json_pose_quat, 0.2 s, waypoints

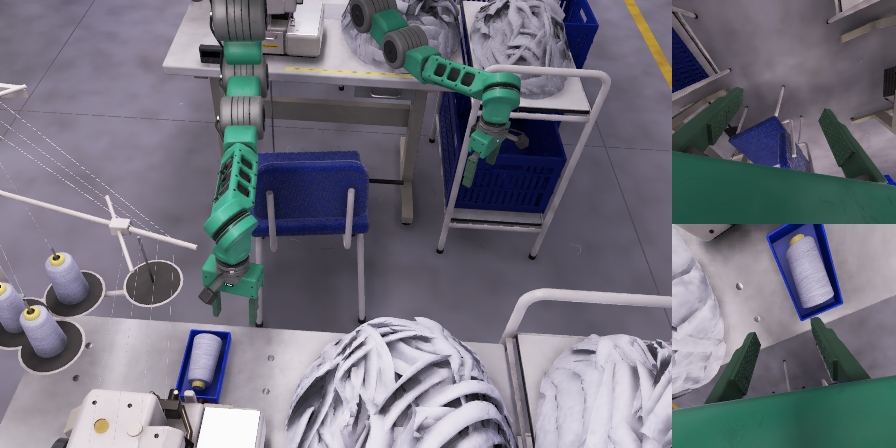R 401 -669 140, 7 -15 -99, -89 -46 1, 67. L 548 48 151, 0 0 -100, 0 -100 0, 104. Camera 985 -1075 1197, -42 52 -74, 76 65 3
{"right": {"position": [0.401, -0.669, 0.140], "rotation": [0.045, 0.850, -0.520, 0.067], "gripper": 0.067}, "left": {"position": [0.548, 0.048, 0.151], "rotation": [0.000, 1.000, 0.000, 0.001], "gripper": 0.104}}

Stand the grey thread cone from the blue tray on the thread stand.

{"right": {"position": [0.395, -0.705, 0.142], "rotation": [0.018, 0.882, -0.469, 0.029], "gripper": 0.058}, "left": {"rotation": [0.000, 1.000, 0.000, 0.000]}}
